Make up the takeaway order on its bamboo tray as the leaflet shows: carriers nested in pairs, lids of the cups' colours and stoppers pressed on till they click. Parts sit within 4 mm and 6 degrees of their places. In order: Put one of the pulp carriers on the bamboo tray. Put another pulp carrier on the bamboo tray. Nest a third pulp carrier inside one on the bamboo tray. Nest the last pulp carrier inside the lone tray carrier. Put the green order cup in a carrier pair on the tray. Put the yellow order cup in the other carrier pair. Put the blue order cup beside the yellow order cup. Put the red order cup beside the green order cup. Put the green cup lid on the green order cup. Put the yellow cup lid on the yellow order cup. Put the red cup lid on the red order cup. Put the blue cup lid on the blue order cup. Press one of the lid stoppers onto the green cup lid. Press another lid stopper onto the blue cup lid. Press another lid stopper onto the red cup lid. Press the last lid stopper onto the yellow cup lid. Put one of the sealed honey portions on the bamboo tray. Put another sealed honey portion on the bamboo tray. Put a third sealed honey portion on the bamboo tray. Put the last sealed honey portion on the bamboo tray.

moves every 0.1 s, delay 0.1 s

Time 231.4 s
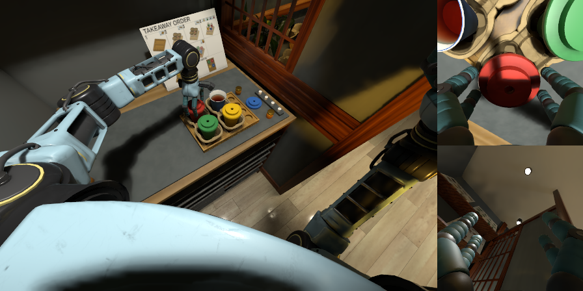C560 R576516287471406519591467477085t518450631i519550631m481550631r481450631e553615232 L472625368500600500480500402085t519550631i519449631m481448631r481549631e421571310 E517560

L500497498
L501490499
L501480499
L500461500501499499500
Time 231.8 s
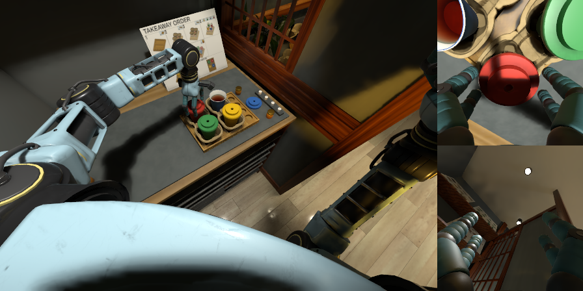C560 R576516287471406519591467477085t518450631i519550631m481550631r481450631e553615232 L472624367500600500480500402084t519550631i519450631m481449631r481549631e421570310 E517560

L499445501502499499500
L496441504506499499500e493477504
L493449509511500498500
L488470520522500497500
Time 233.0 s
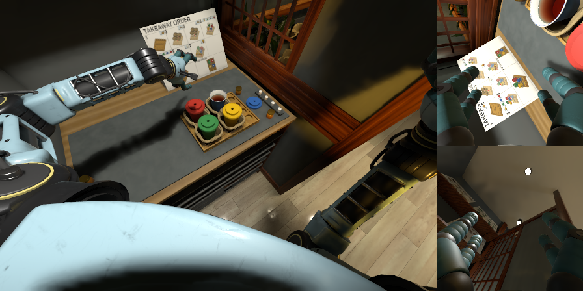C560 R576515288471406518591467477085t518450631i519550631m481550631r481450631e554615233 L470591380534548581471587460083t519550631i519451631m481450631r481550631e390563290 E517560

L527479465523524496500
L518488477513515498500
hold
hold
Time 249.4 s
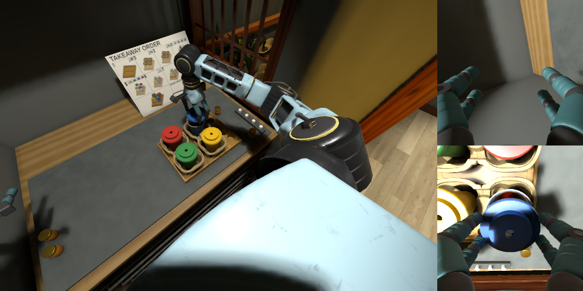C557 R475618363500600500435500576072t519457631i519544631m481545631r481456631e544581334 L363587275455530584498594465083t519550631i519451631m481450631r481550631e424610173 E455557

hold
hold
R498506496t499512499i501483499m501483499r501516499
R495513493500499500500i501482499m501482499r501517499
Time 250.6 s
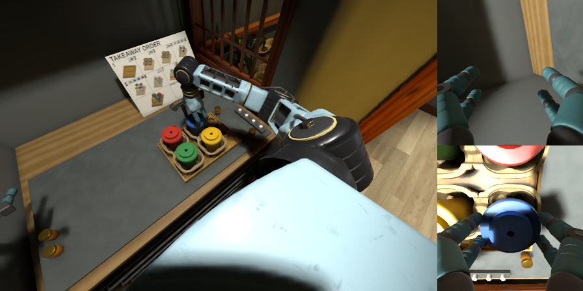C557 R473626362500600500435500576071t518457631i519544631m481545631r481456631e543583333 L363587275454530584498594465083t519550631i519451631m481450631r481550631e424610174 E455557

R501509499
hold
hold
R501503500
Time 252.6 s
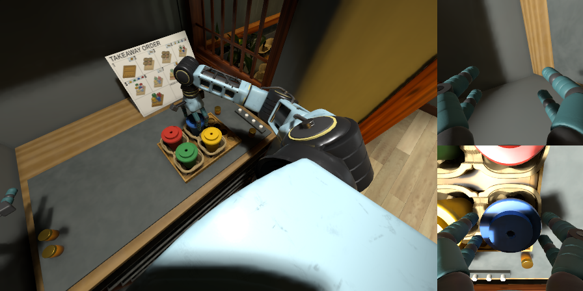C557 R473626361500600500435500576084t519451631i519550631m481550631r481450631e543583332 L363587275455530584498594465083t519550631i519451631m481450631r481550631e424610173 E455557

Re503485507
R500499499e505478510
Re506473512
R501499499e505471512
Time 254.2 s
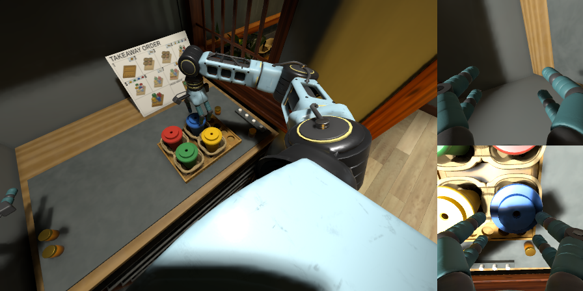C557 R482616362500600500439499580059t519463631i519539631m481538631r481461631e555565337 L363587275455530584498594465083t519550631i519451631m481450631r481550631e424610173 E455557

R585508508499516499500t500512500i500488500m500488500r500512500
R589518508499516499500t500507500i500488500m500488500r500512500
R590524508499517499500t500505500i500495500m500495500r500505500
R589525508500517499500t500504500i500495500m500495500r500506500
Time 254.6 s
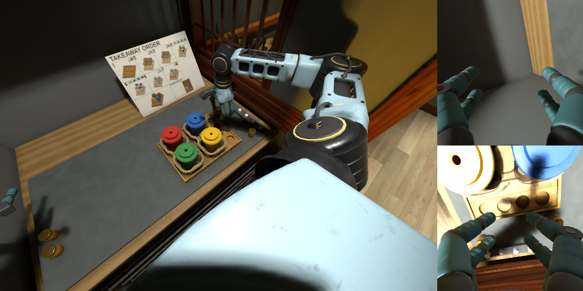C557 R509621365500600500454500589036t519474631i519526631m481526631r481473631e576555329 L363587275455530584498594465083t519550631i519451631m481450631r481550631e423610173 E455557

R589526508500517499500t500503499i500496499m500496499r500504499
R589526508500516500500t500506498i500490497m500490497r500510497
R587525508500516500500t500501500i500498500m500499500r500502500
R581523507501515500500t500499501
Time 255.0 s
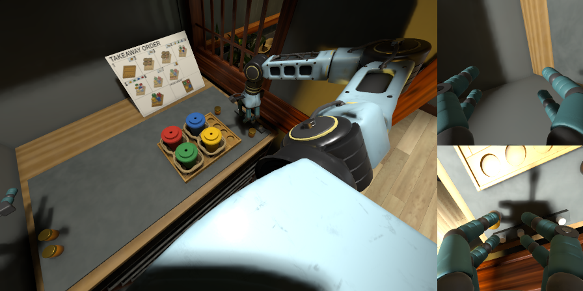C557 R537630368499600499471501596025t519479630i519520630m481520630r481479630e587543320 L363587275455530584498594465083t519550631i519451631m481450631r481550631e423610173 E455557

R566518506501512499500
R548513504501509499500
R528507502
R514503500
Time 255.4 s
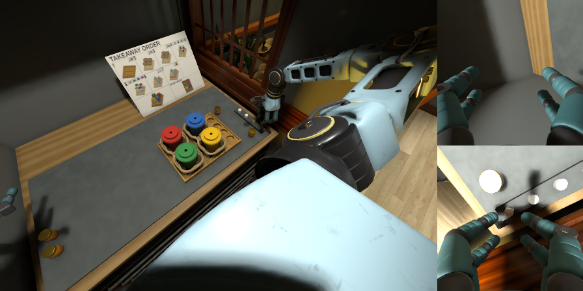C557 R554635371500600500482500598029t519477631i519522631m481523631r481477631e589539316 L363587275455530584498594465083t519550631i519451631m481450631r481550631e423610174 E455557

hold
hold
hold
hold
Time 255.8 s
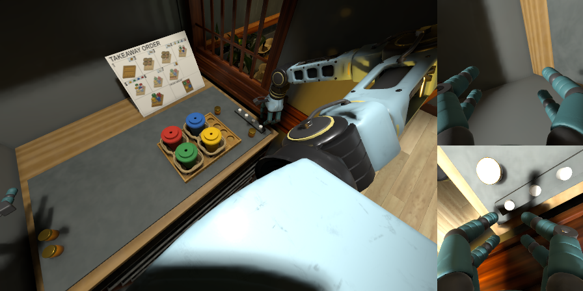C557 R556635371500600500483500599029t519477631i519522631m481523631r481477631e589538316 L363587275455530584498594465083t519550631i519451631m481450631r481550631e423610174 E455557

hold
hold
R499499499
hold
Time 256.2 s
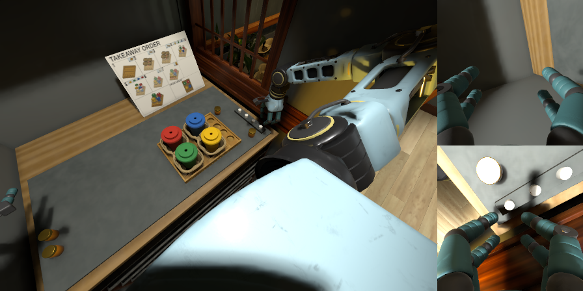C557 R555635371500600500483500599029t519477631i519522631m481523631r481477631e589538316 L363587275455530584498594465083t519550631i519451631m481450631r481550631e423610173 E455557

hold
hold
R499506498
R499515497
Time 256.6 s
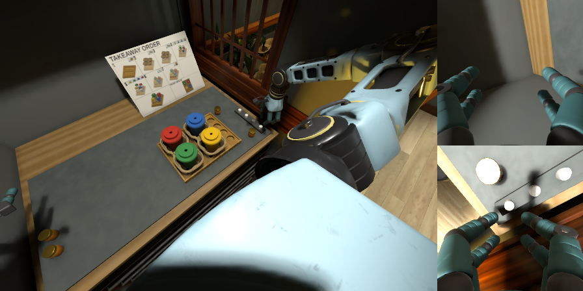C557 R555635371500600500483500599029t519477631i519522631m481523631r481477631e589538316 L363587275455530584498594465083t519550631i519451631m481450631r481550631e423610173 E455557

R499524497
R500529498
R500526498
R500519498
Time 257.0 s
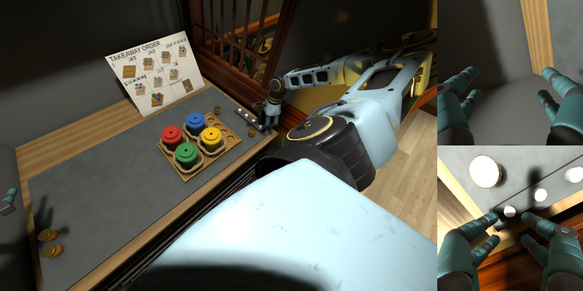C557 R555644370500600500483500599029t519477631i519522631m481523631r481477631e588542319 L363587275455530584498594465083t519550631i519451631m481450631r481550631e423610173 E455557

R500510498
hold
hold
Rt500506500i500495500m500495500r500505500
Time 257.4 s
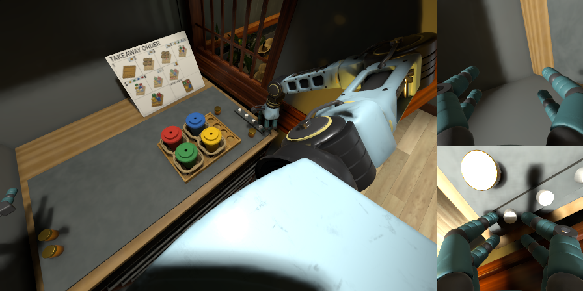C557 R555646370500600500483500599029t519477631i519522631m481523631r481477631e587544319 L363587275454530584498594465083t519550631i519451631m481450631r481550631e423610173 E455557

hold
Rt500506500i500495500m500495500r500506500
Rt500506500i500495500m500495500r500506500
R500499499t500506500i500495500m500495500r500505500
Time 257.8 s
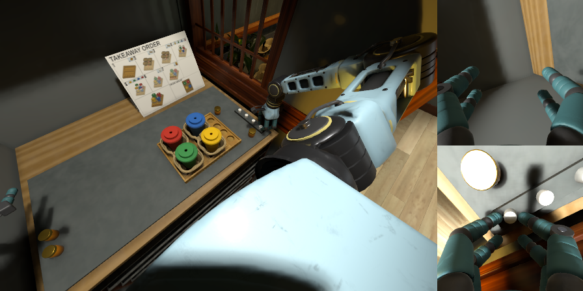C557 R555647370500600500483500599017t519484631i519517631m481518631r481483631e587544319 L363587275454530584498594465083t519550631i519451631m481450631r481550631e423610173 E455557

Rt500506500i500495500m500495500r500505500
Rt500501500i500500499m500495500r500505500
Rt500503499i500498499m500497500r500502500
Rt500508497i500488496m500492497r500509497
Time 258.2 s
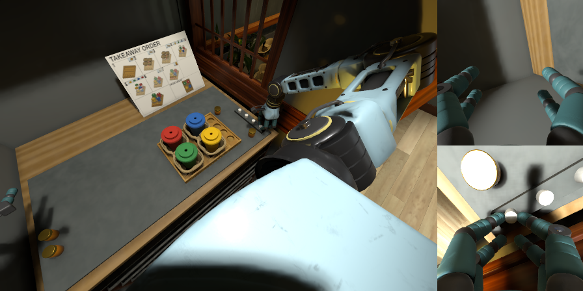C557 R555646370500600500483500599015t519486632i519517632m481513631r481488631e587544319 L363587275455530584498594465083t519550631i519451631m481450631r481550631e423610174 E455557

Rt500514494i500479492m500484492r500516492
Rt500518492i500473488m500479489r500522488
Rm500484491r500516491
Rt500518492m500484492r500516491
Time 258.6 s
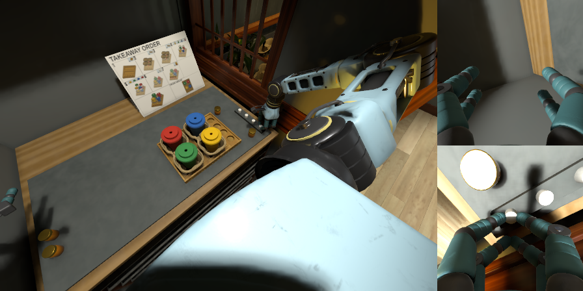C557 R555647370500600500483500599011t519488631i519515631m481506628r481495628e587544319 L363587275455530584498594465083t519550631i519451631m481450631r481550631e423610173 E455557

Ri500474487
Rt500517492
hold
hold
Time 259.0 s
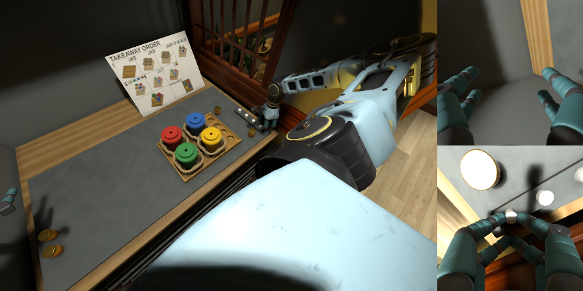C557 R555647370500600500483500599011t519488631i519515631m481506628r481495628e587544319 L363587275455530584498594465083t519550631i519451631m481450631r481550631e423610173 E455557

Rt500509497i500486495m500492496r500508496
Rt500500501i500501500m500500499r500501500
Rt500498500i500502500m500502500r500498500
Rt500496499i500504500m500504500r500496500
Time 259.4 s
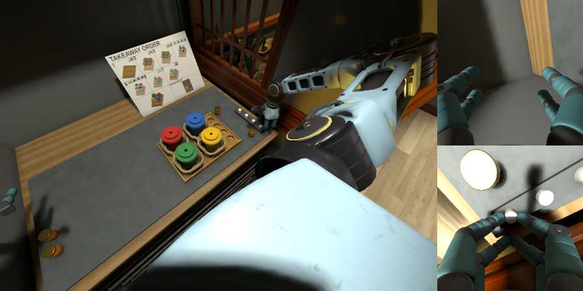C557 R555646370500600500483500599015t519486632i519517632m481507629r481494629e587544319 L363587275454530584498594465083t519550631i519451631m481450631r481550631e423610174 E455557

Rt500490499i500510500m500511501r500488501
Rt500490499i500510499m500512501r500487501
Rt500493500i500504500m500511502r500488502
Rt500498500m500507502
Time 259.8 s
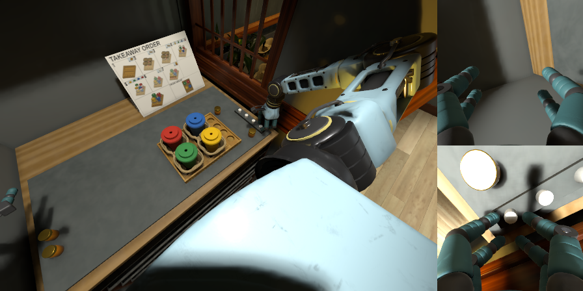C557 R555647370500600500483500599033t519477631i519526631m481518630r481482630e587544319 L363587275455530584498594465083t519550631i519451631m481450631r481550631e423610173 E455557

Ri500497500m500505501r500495501
hold
R500496499
R500491499
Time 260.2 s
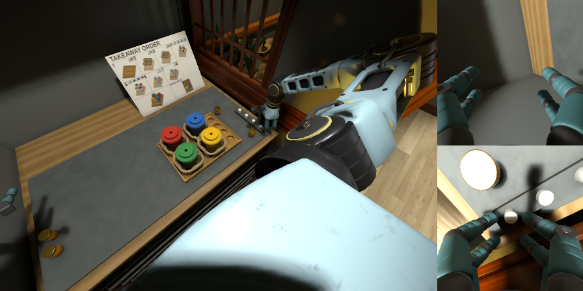C557 R555646370500600500483500599030t519477631i519523631m481523631r481478631e587544319 L363587275455530584498594465083t519550631i519451631m481450631r481550631e423610173 E455557

R500483499
R501475499e507492491
R500472499
R501474499
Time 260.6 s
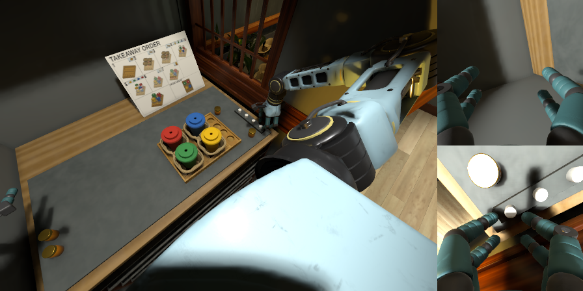C557 R555640370500600500483500599030t519477631i519523631m481523631r481477631e589541317 L363587275454530584498594465083t519550631i519451631m481450631r481550631e423610173 E455557

R500481499
R500488499
hold
hold
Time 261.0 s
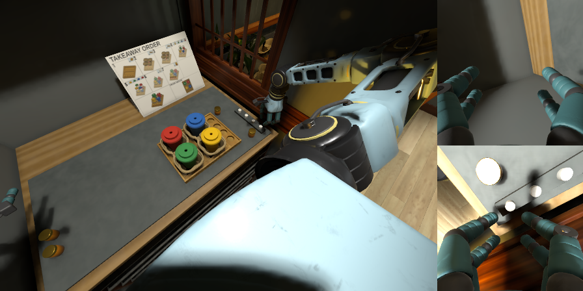C557 R555636371500600500483500599030t519477631i519523631m481523631r481477631e590540316 L363587275455530584498594465083t519550631i519451631m481450631r481550631e423610173 E455557

hold
hold
R501507498
R501515499500501500500
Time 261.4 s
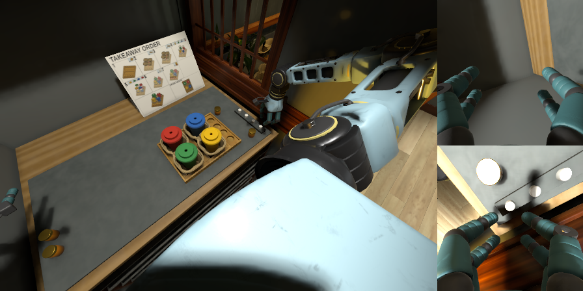C557 R555636371500600500483500599030t519477631i519523631m481523631r481477631e590540316 L363587275454530584498594465083t519550631i519451631m481450631r481550631e423610173 E455557

R500525499
R499529499
R500525499
R500518498
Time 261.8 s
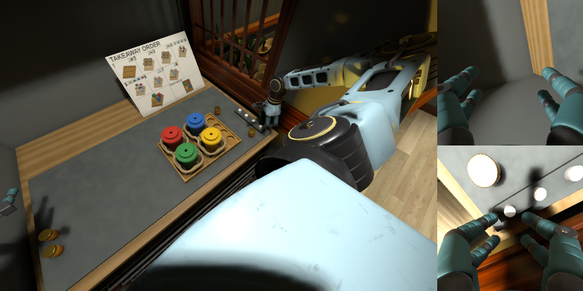C557 R555644370500600499484501599030t519477631i519523631m481523631r481477631e588543318 L363587275455530584498594465083t519550631i519451631m481450631r481550631e423610173 E455557

R500510498
hold
hold
Rt500505500i500494500m500496500r500504500
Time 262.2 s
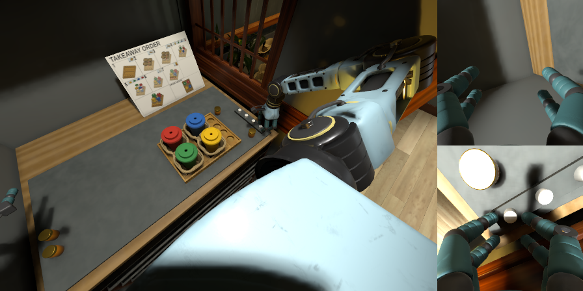C557 R555647370500600500484500599030t519477631i519523631m481523631r481477631e587545319 L363587275454530584498594465083t519550631i519451631m481450631r481550631e423610173 E455557

R500499499
Rt500505500m500496500r500504500
Rt500505500i500494500m500496500r500504500
Rt500505500i500494500m500496500r500504500
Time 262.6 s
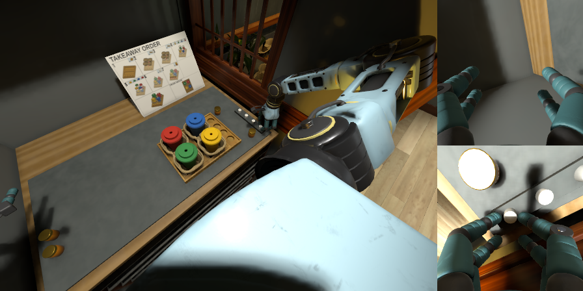C557 R555647370500600500484500599018t519483631i519517631m481519631r481481631e587545319 L363587275454530584498594465083t519550631i519451631m481450631r481550631e423610173 E455557

Rt500505500i500494500m500496500r500504500
Rt500501500i500499500m500496501r500504501
Rt500500499m500496500r500504500
Rm500496500r500505500
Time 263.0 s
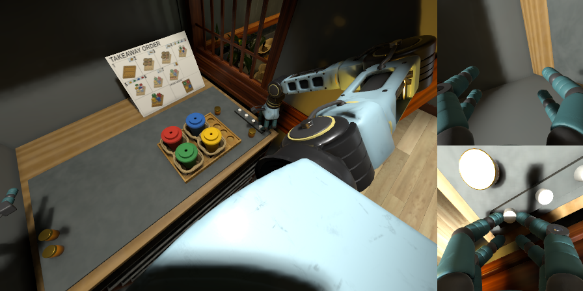C557 R555647370500600500484500599015t519484631i519515632m481514631r481486631e587545319 L363587275455530584498594465083t519550631i519451631m481450631r481550631e423610173 E455557

Rt500504499i500493498m500496499r500504499
Rt500511497i500484494m500488495r500512495
Rt500516494i500476489m500481490r500519490
Rt500517492i500474486m500481489r500519489
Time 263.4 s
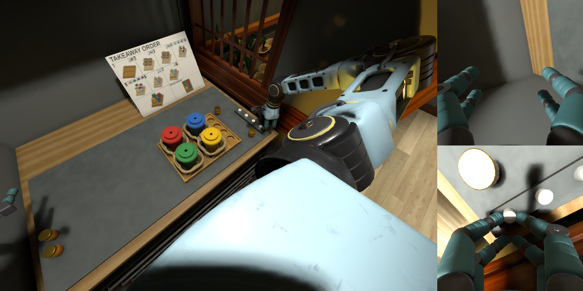C557 R555647370500600500484500599012t519486631i519514632m481506628r481494628e587545319 L363587275455530584498594465083t519550631i519451631m481450631r481550631e423610173 E455557

Ri500473486m500484491
Rt500516493m500485492r500515492
hold
hold
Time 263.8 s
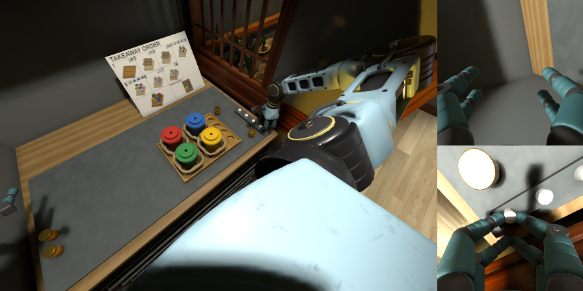C557 R555647370500600500484500599011t519487630i519514632m481506628r481495628e587545319 L363587275455530584498594465083t519550631i519451631m481450631r481550631e423610173 E455557

R500492499
R500482499
R500468499
R498456498
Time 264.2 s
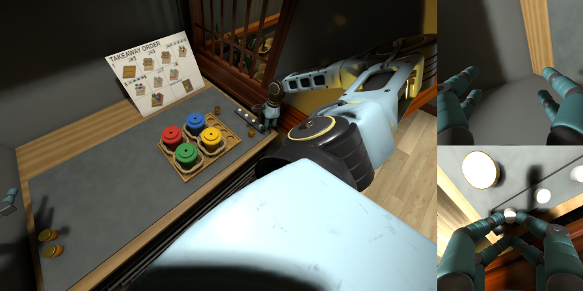C557 R555643370500600500484500599011t519487630i519514632m481506628r481495628e588542318 L363587275454530584498594465083t519550631i519451631m481450631r481550631e423610173 E455557

R486453493
R470456487
R452463480
R438469475499499500500
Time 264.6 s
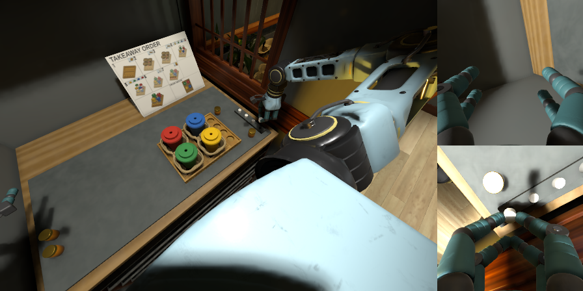C557 R548629368500600500484500599011t519487630i519514632m481506628r481495628e590538315 L363587275454530584498594465083t519550631i519451631m481450631r481550631e423610174 E455557

R429474472
R425476469
R425477467
R426477464
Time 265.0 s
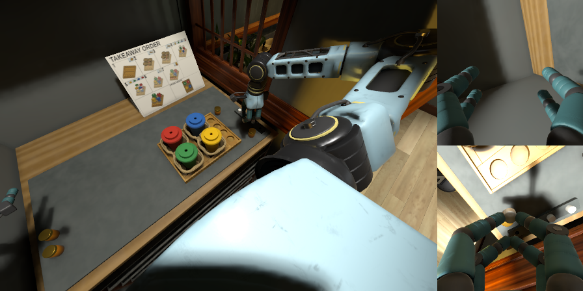C557 R525621358501600500483500598011t519487630i519514632m481506628r481495628e587543320 L363587275454530584498594465083t519550631i519451631m481450631r481550631e423610173 E455557

R428477461
R430477457500499501500
R432478453
R434478450
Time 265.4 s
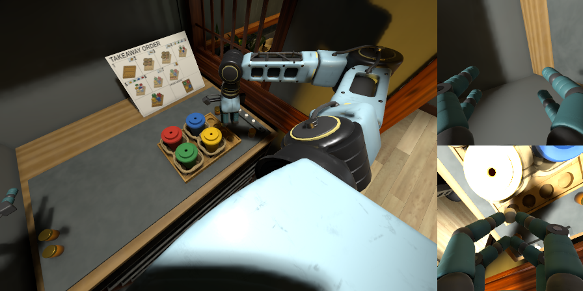C557 R502614346500600500482500598011t519487630i519514632m481506628r481495628e577554329 L363587275454530584498594465083t519550631i519451631m481450631r481550631e424610173 E455557

R435480448e441537527
R437484447
R442495450
R449506455
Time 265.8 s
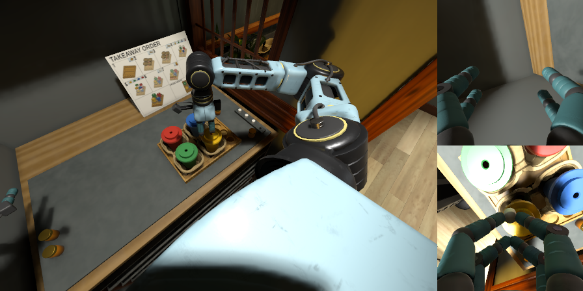C557 R482609329500600500482500598011t519487630i519514632m481506628r481495628e558566336 L363587275454530584498594465083t519550631i519451631m481450631r481550631e424610173 E455557

R464515468
R479519480
R491515490
hold
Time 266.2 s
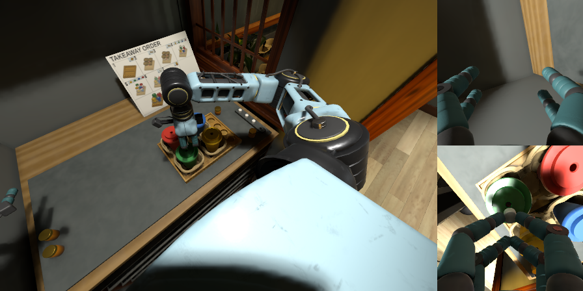C557 R473614321500600500482500598011t519487630i519514632m481506628r481495628e547572337 L363587275454530584498594465083t519550631i519451631m481450631r481550631e424610173 E455557

hold
hold
hold
hold
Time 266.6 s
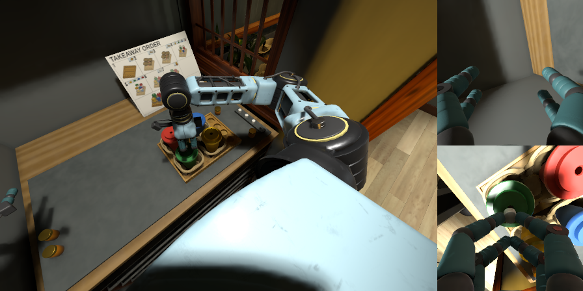C557 R473615321500600500482500598011t519487630i519514632m481506628r481495628e547572337 L363587275455530584498594465083t519550631i519451631m481450631r481550631e424610173 E455557

hold
hold
R502500500
hold
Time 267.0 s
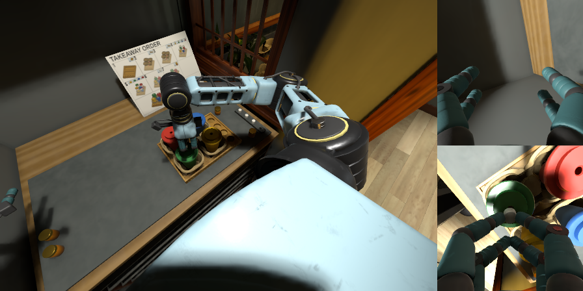C557 R473615321500600500482500598011t519487630i519514632m481506628r481495628e547572337 L363587275455530584498594465083t519550631i519451631m481450631r481550631e424610173 E455557

hold
hold
hold
R501505499500499500500
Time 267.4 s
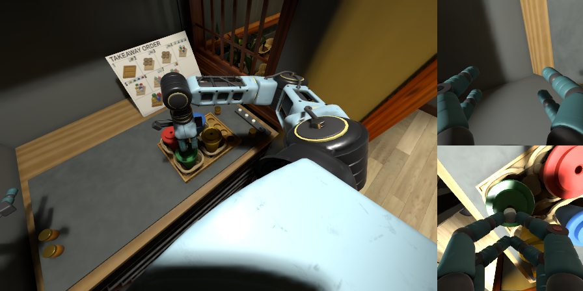C557 R473615321500600500482500598011t519487630i519514632m481506628r481495628e547572337 L363587275455530584498594465083t519550631i519451631m481450631r481550631e424610173 E455557

R501511499
R501513499
R501512499
R501510499501500500500
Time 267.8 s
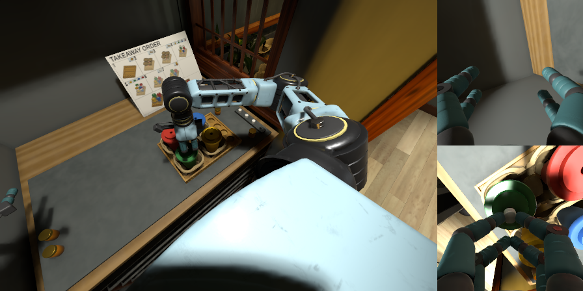C557 R473619321500600500481500598011t519487630i519514632m481506628r481495628e547573336 L363587275455530584498594465083t519550631i519451631m481450631r481550631e424610173 E455557

R500509499
R501509499
R501508499
R501509500
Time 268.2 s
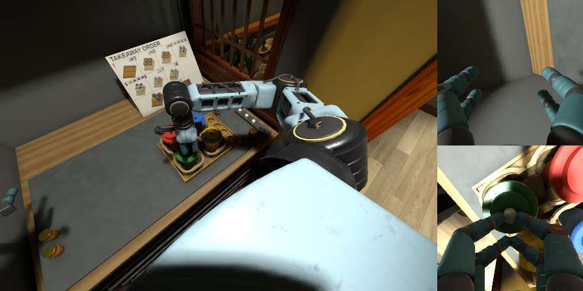C557 R473621321500600501481499598011t519487630i519514631m481506628r481495628e548574336 L363587275455530584498594465083t519550631i519451631m481450631r481550631e424610174 E455557

R501509500
R501509500t500515495i500473486
hold
Rt500516493i500474487
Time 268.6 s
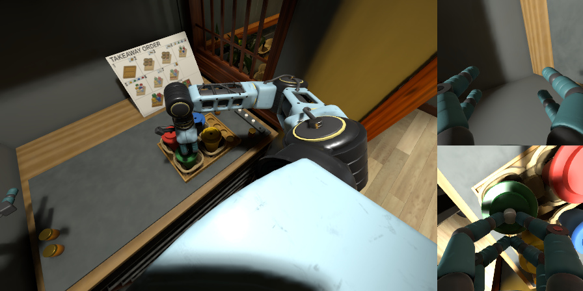C557 R473621322499600501481499598011t519486631i519513631m481506628r481495628e548574337 L363587275455530584498594465083t519550631i519451631m481450631r481550631e423610174 E455557

hold
hold
R501503499
R501500499
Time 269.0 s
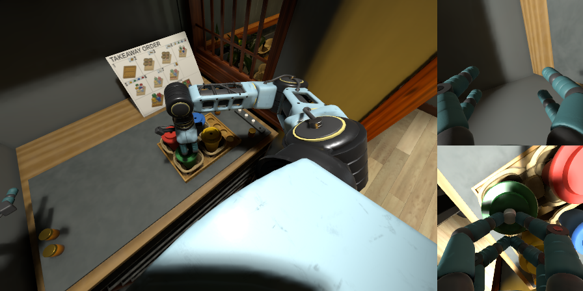C557 R473621322499600501481499598011t519486630i519513631m481506628r481495628e548574337 L363587275455530584498594465083t519550631i519451631m481450631r481550631e423610174 E455557

R501499500
Rt500513495i500480491m500489494r500511494
Rt500504498i500493497m500496498r500504498
Rt500499500i500501500m500501500r500499500
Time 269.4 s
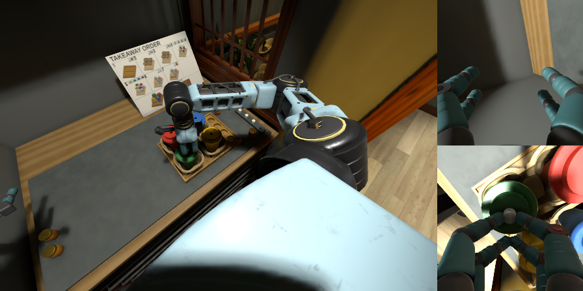C557 R473621322500600500481500598012t519486630i519513631m481506628r481495628e548574336 L363587275455530584498594465083t519550631i519451631m481450631r481550631e424610174 E455557

Rt500497500i500503500m500503500r500497500
Rt500495500i500505500m500505500r500495500
Rt500493500i500507499m500510501r500490501
Ri500505500m500510502r500489502
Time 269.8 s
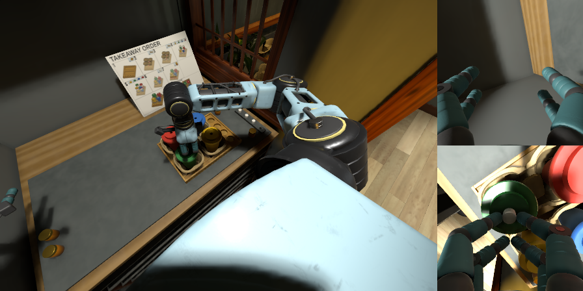C557 R473621321500600500481500598022t519480631i519518631m481511628r481490628e548574336 L363587275455530584498594465083t519550631i519451631m481450631r481550631e424610173 E455557

Rt500498500m500509502r500491502
R501498499m500506502r500494502
R501490500r500496501
R504481503500498500500t500499501i500502500m500504501r500496501
